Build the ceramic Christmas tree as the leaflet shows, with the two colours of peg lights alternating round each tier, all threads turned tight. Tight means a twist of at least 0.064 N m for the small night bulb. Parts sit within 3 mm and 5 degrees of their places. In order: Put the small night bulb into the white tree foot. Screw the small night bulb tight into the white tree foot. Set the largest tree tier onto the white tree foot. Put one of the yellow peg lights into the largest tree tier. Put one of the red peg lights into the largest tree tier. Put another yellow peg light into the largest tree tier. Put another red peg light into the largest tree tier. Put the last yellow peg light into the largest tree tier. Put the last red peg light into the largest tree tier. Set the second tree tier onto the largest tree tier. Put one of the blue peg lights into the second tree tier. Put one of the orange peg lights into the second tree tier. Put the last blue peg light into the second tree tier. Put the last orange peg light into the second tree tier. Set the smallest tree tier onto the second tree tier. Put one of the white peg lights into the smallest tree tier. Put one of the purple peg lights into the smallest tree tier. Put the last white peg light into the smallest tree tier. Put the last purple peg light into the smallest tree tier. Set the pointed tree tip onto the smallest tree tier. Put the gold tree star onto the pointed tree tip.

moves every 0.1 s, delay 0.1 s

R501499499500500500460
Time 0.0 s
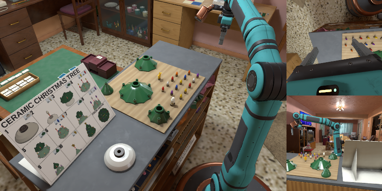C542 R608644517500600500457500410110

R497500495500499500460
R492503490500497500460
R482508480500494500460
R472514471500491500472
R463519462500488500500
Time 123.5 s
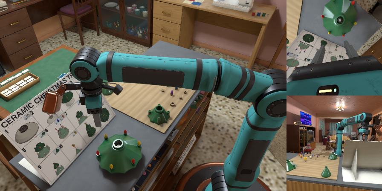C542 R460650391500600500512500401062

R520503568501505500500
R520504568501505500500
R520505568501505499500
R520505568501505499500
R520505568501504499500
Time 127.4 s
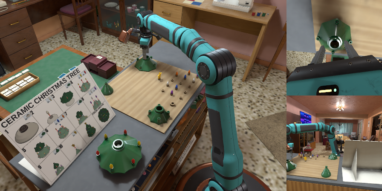C542 R506684543500600500475500403062

hold
hold
R501503499
R501508498
R501511498
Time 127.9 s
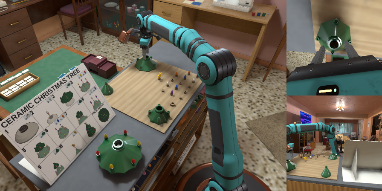C542 R506686543500600500475500403062

R501509498
R501505499
hold
hold
R500498499500500500473
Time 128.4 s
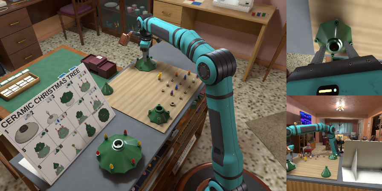C542 R506689543500600500475500403062

hold
hold
R501499498
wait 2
R501499499500500501490
hold
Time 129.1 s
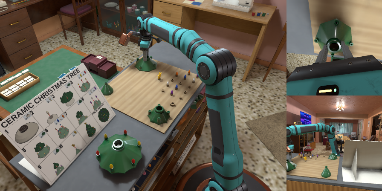C542 R506689543500600500475500403043

hold
hold
R500499499
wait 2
R500492498
R500482497
R499465491
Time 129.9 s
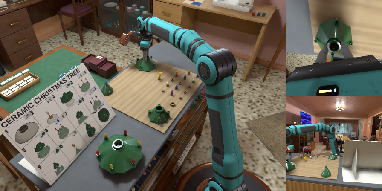C542 R506687543500600500475499403043

R498453483501501500500
R495451467
R493459453500502500500
R491472441500502500500
R490482436500502500500
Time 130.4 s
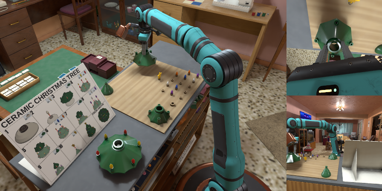C542 R503670528500600500473500404043

R490488433500502500500
R489490433500502500500
R489491432500502500500
R489491432499502500500
R490492432499502500500
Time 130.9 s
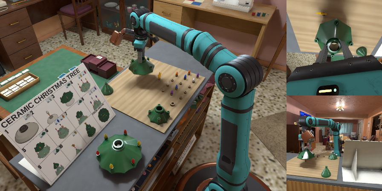C542 R498667500500600501470501405043

R490492432499503500500
R489492432
R489491432500502501500
R489491432500502501500
R489491432
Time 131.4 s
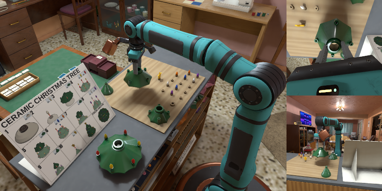C542 R492664471500600501467501406043

R489491432499503500500
R489492432
R489492432499503500500
R489492432
R489492433500502501500
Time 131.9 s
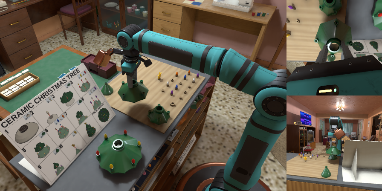C542 R487661445500600500463500407043

R489491433500502501500
R489491433500502500500
R489492432499502500500
R489492432499502500500
R489492433499503500500
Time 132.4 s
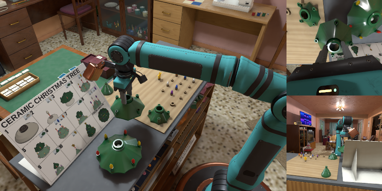C542 R481658413500600501460501408043

R489491433
R489492433499502501500
R490493436499502501500
R491496441
R493506455499502500500
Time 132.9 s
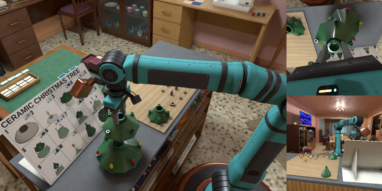C542 R476656387500600501457500410043

R495516469
R497519483
R499516493
R500508498500500500500
hold
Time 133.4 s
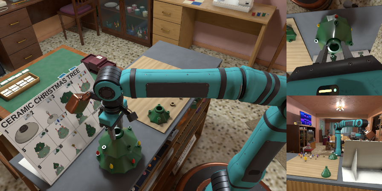C542 R474663376500600500456500410043

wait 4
R501499501
hold
hold
hold
R502502501
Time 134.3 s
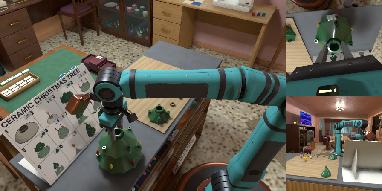C542 R474663377500600500456500410043

R501507501
R501510500
R501510500
R501508500
R501506500
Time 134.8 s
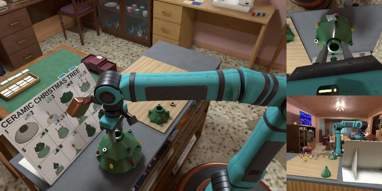C542 R474667377500600500456500410043

R501504500
hold
hold
R501500500500500500514
R501500500500500500513
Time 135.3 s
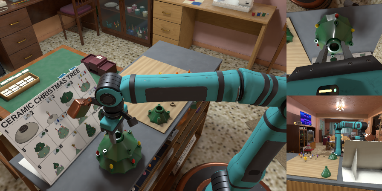C542 R474669377500600500456500410053

hold
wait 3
R501491500
R502483501
R506475507
R512474516500499500466
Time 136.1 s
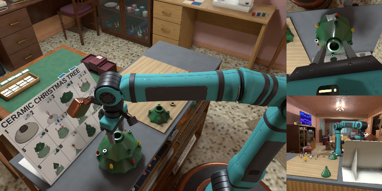C542 R474666377500600500456500410056

R522484531500497500500
R530497544500495500500
R536508553501494500500
R538511556501494500500
R539513557501494500500
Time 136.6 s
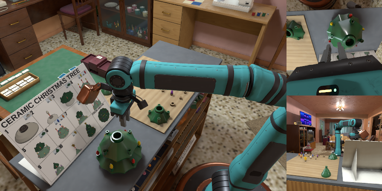C542 R485662393500600500461500408022

R539513557501494500500
R539514557501494500500
R539513557501494500500
R539514557501494500500
R539514558501494500500
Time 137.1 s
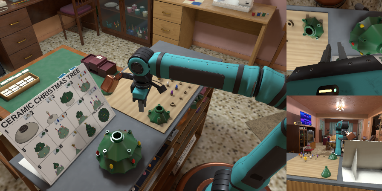C542 R502668417499600499470499405022

R539514558501494499500
R539513558501493499500
R539513557501493499500
R539514557501494500500
R539514557501494500500
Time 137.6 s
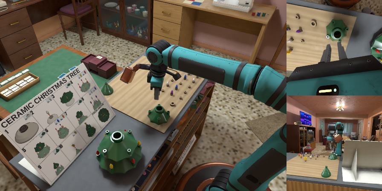C542 R519675442499600499479499402022

R539514558501494499500
R539513558501494499500
R539513558501494499500
R538513556501494499500
R536514553501494499500
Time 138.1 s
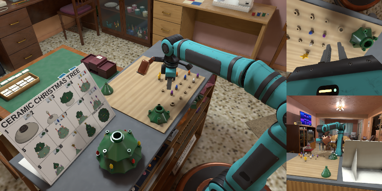C542 R536681466499600499488499401022

R530518544501495499500
R522521533
R513520519501498500500
R506516508
hold
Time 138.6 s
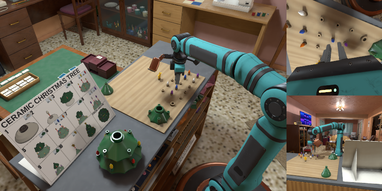C542 R547689482499600499494499400022

R501503499
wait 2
R500499499
hold
R499499498
hold
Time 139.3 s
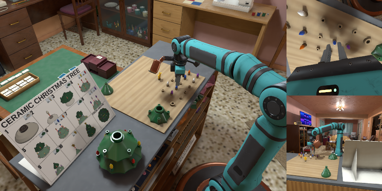C542 R547691482500600500494500400022

hold
hold
R501503499
R501507499
R500513499
R500515499
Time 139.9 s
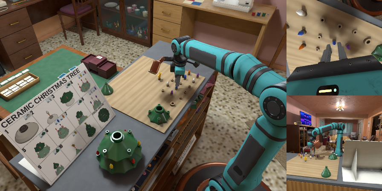C542 R547693482500600500494500400022

R500514498
R501510498
hold
hold
hold
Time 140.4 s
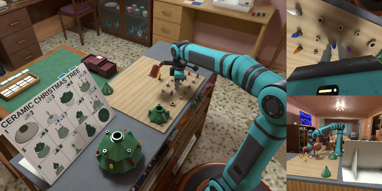C542 R547698482500600500494500400022

R500499499500500500487
hold
hold
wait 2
R501499499501500500497
R501499499501500500497
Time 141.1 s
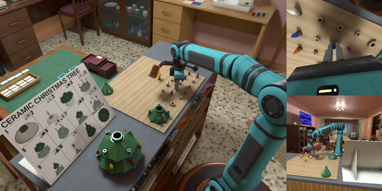C542 R547698482500600500494500400011

R501499499500500500497
R501499499500500500497
R500499499500500500497
R500495499500500500497
R500488499500500500497
R498476495500500500497
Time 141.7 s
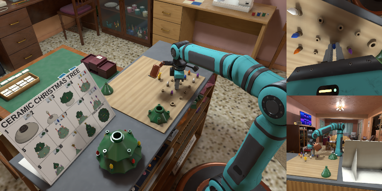C542 R547697482500600500494500400011

R494463489500499500497
R485459476500498500497
R476465463500496500500
R468474451500495500500
R464481446500495500497
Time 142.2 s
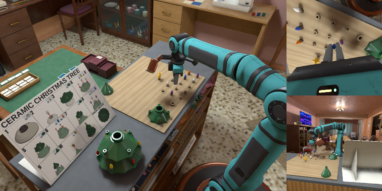C542 R541683473500600500497500400011

R462483444500495500497
R462484443499495501497
R462484443499494501497
R463485443499494501497
R462485444499494501497
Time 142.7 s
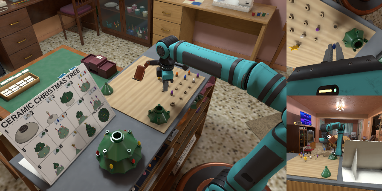C542 R525677452500600501504501400011

R462485443499495501497
R462484443499495501497
R462485443499495500497
R462484444499495500497
R462485444499495500500
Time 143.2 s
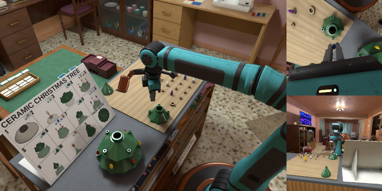C542 R507670426501600501513501401011

R462485444499494501500
R462485443499494501500
R462484443499494501497
R462484443499495501500
R462484444499495501500
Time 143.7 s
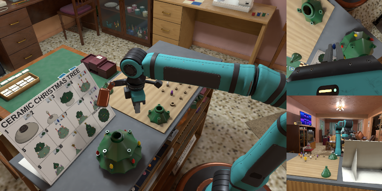C542 R489663402500600501522501402011

R462485444499495500500
R462485444499495500500
R461486444499494500500
R463493446499495501500
R467505451499495501500
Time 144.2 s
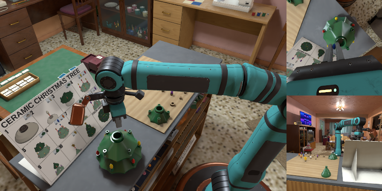C542 R474657381500600501529501404011

R475519461
R483529475499497500497
R492531487499499500497
R497525495
R500515498
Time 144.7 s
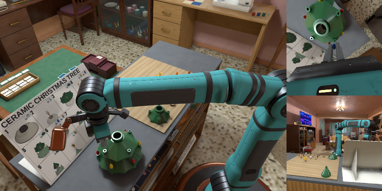C542 R463666366500600500534500406011

hold
R501502500500500500497
hold
hold
hold
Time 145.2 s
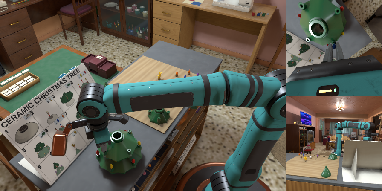C542 R463669365500600500533500406011

hold
R501498501
R502498502
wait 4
R502502500
R502505500
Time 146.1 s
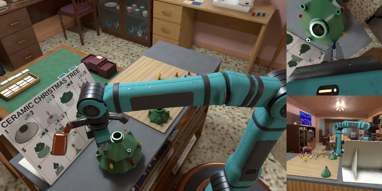C542 R463669366500600500533500406011

R501508500
R501508500
R501507500
R501506500
hold
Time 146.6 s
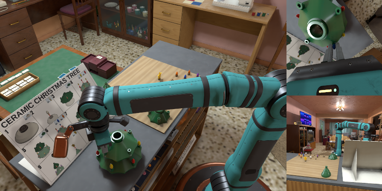C542 R463673366500600500533500406011

hold
hold
R502499500500500500511
hold
hold
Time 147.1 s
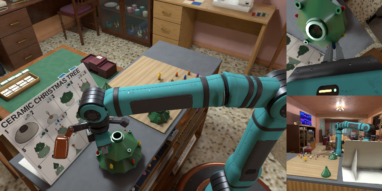C542 R463673366500600500533500406017

hold
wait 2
R501491501
R501482501
R503468505500500501500
R506459510
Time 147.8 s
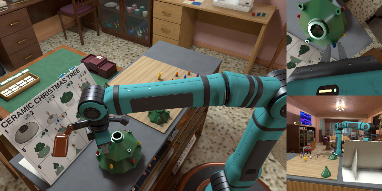C542 R463668366500600500533500406022

R515464524500501501500
R522476537500503500500
R529493550500504500500
R533502556500505500500
R535509559500504500500
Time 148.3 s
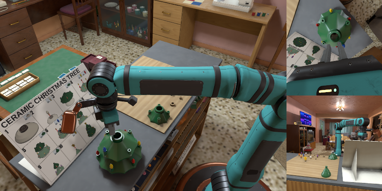C542 R472660382499600499530500405022

R536510560501504499500
R536511560501504499500
R535511560501505500500
R535510560501505500500
R535510560501505500500
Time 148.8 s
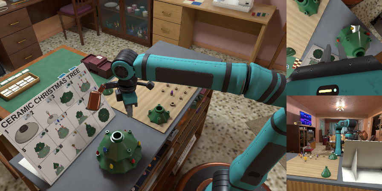C542 R488664407499600499523499403022

R535510560501504499500
R536511560501504500500
R536511560501504500500
R536510560501505500500
R535510560501505499500
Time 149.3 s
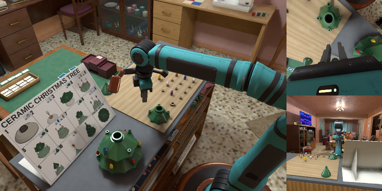C542 R503669433499600499517499401022

R535511560502505499500
R535511560502504499500
R536511560501504499500
R536511560501504499500
R535511560501505499500
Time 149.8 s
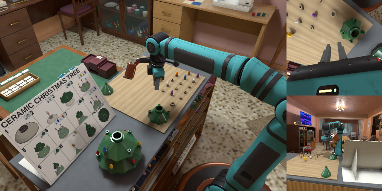C542 R517673456499600499511499401022

R535511559501505499500
R535511560501505500500
R535511560501504500500
R536511560501504499500
R535510560501504499500
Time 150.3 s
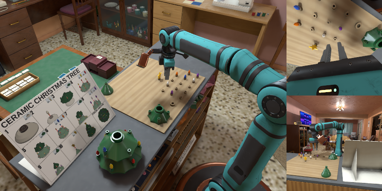C542 R533678481499600499504499400022

R535510560501505499500
R534511558501505499500
R533511555501504499500
R526516544501503499500
R519521532
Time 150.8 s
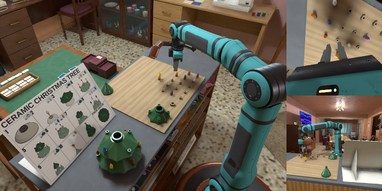C542 R549684508499600499497499400022

R511522517501502500500
R505517507501501500500
R502509501
hold
hold
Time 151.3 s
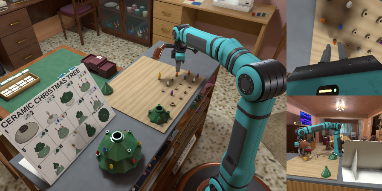C542 R552691513500600500495500400022

hold
hold
hold
R500499498
hold
R500498498
R500498498
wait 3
R500503499
R500507499
